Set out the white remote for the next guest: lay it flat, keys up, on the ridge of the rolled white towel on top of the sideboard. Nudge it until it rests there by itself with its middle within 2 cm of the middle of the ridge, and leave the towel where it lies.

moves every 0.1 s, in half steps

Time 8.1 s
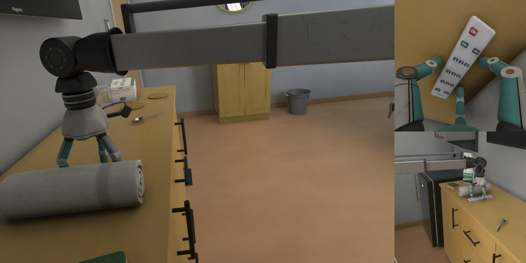C523 R440569373500600500508500400081t500451647i542524647m458524647e465508371

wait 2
Rt500504500i497498500m503498500
Rt500507500i494497500m506497500
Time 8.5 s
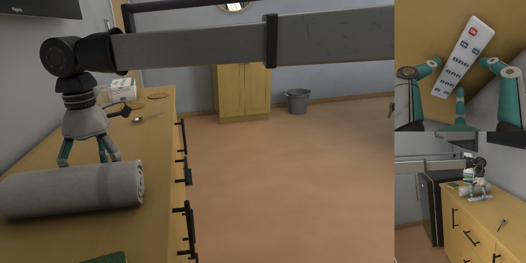C523 R440569373500600500508500400078t500453647i541523647m459524647e465507370

Rt500510500i491495500m509495500
Rt500511500i490494500m510494500
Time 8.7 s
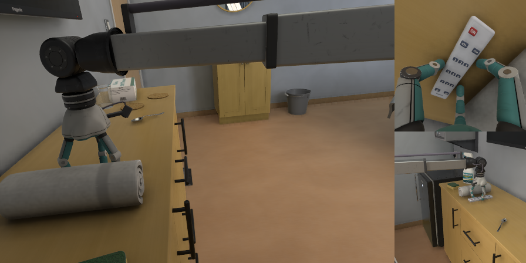C523 R440569373500600500508500400066t500459647i536521647m464521647e465507370

Rt500511500i490494500m510494500
Rt500511500i490494500m510494500
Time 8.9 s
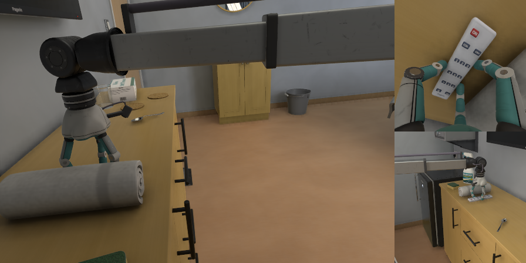C523 R440569373500600500508500400058t500463648i532519647m468519647e465507370

Rt500503499i496498499m504498499
Rt500506497i493495497m507495497
Rt500510496i490492495m510492495
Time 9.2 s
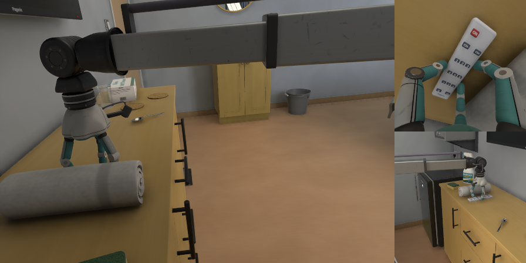C523 R440569373500600500508500400056t500463647i530519647m470519647e465508370

hold
Rt500513497i491492497m510491497
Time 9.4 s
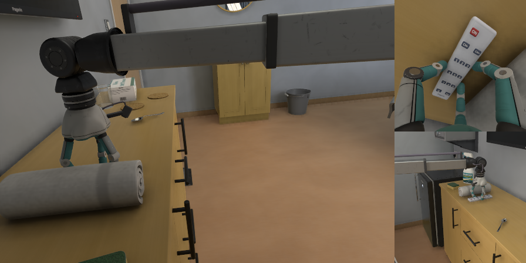C523 R440569373500600500508500400053t500463647i528518646m471518646e465508370

Rt500512497m509492497
Ri493492498m508491497
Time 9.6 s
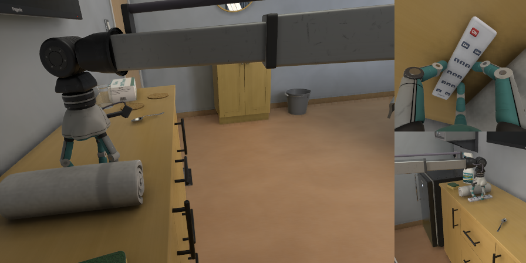C523 R440569373500600500508500400053t500464647i528517646m472518646e465508370

hold
hold
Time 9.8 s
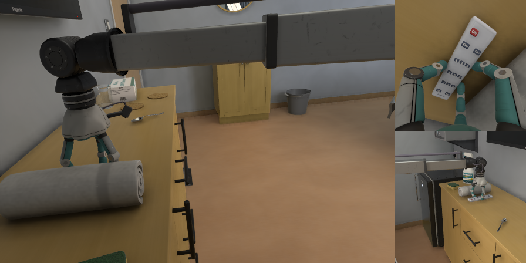C523 R440569373500600500508500400053t500464647i528517646m472518646e465508370

R501496502
R501484502e501484502
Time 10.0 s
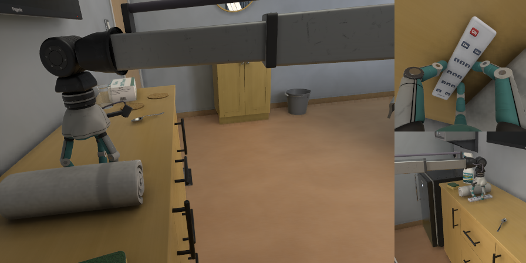C523 R440569373500600500508500400053t500464647i528517646m472518646e465507371

R500468500i493491497m507490497e500468500
R500454500e500458500
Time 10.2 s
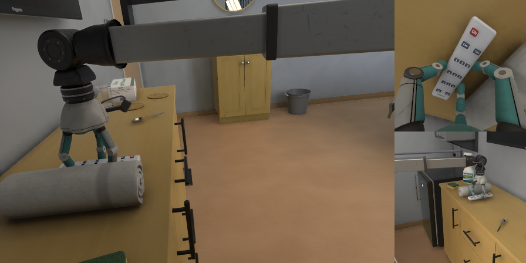C523 R440565373500600500508500400053t500463647i528517646m471518646e465504371

R500442500e500454500
R500442500e500454500
